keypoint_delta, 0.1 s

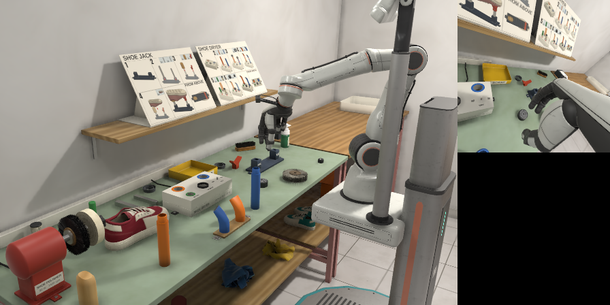R 155 521 1644, -11 99 1, -15 -3 99, 52, tips 21 30 176, 34 103 178, 9 104 178, -14 57 94, -31 56 84. Base. Camera 762, 0 32 95, 100 0 0

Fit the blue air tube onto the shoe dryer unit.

R498516463489498495502499506t500497500i500501500m500501500r500500500l500500500
